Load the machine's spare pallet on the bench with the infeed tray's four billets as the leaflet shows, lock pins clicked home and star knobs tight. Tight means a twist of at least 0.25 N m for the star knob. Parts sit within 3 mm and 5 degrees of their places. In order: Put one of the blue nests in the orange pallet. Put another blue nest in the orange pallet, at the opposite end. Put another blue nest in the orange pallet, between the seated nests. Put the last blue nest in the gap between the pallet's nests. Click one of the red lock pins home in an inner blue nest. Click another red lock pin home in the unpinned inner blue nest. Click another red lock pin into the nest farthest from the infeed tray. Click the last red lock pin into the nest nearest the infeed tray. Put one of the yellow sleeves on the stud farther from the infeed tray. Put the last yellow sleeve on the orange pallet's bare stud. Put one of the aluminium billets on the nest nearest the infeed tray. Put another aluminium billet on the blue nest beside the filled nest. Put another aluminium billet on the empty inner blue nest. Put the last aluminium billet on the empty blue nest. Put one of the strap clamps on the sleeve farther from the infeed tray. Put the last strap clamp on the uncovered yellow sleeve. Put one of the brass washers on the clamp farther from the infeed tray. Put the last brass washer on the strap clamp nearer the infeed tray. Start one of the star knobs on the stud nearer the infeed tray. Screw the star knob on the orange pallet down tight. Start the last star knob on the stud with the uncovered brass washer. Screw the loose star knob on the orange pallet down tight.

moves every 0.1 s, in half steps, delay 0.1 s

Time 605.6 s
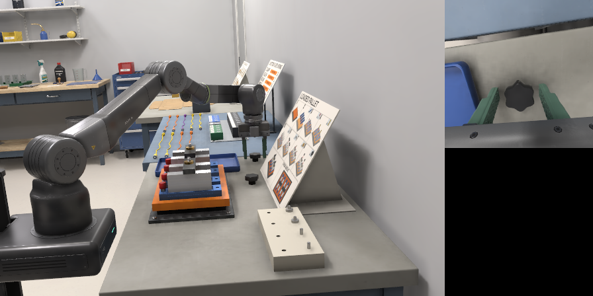C513 R522607673500600500600500500058e453524616

hold
hold
hold
hold
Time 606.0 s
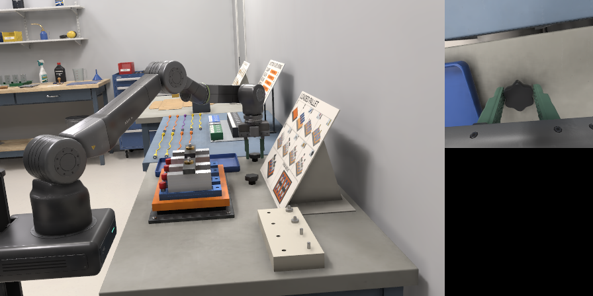C513 R522607673500600499600500500041e453524616

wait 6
R500498496
hold
hold
hold
R494476494
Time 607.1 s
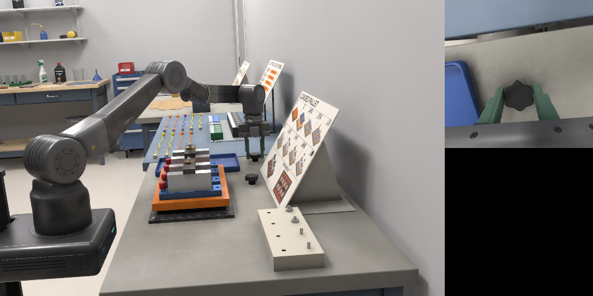C513 R522607673500600499600500500041e453524616

R488454486
R475428468502494499500
R464416449500484500500
R453408435500466500500
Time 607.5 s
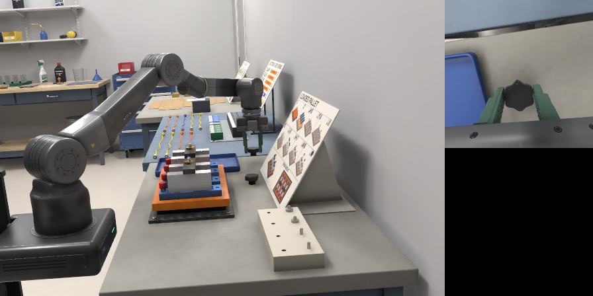C513 R519597669500600500600500504041e448510610

R446412427500450500500
R441416421498440501500
R439420418498434501500
R438424416498432501500
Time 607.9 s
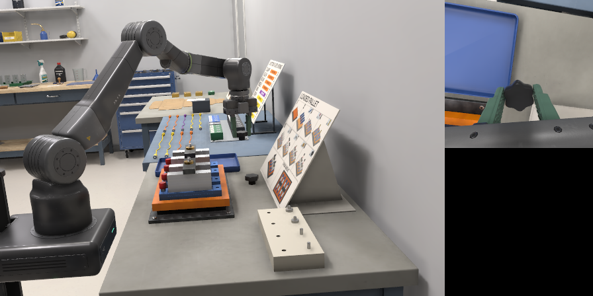C513 R507579653500600500592500540041e437487596

R437428414498432501500
R437432414498430501500
R436436413500430500500
R437444412500430500500
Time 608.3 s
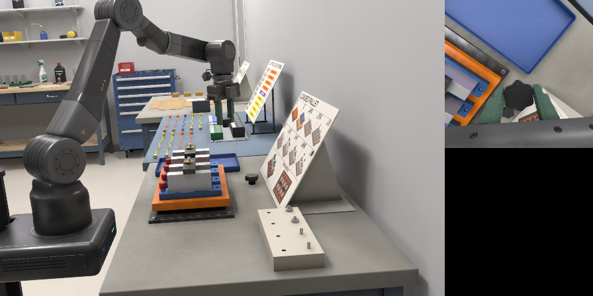C513 R494564636500600500560500580041e423472579

R438454413498430501500
R439466415498430501500
R438480416498432501500
R440498417498442501500
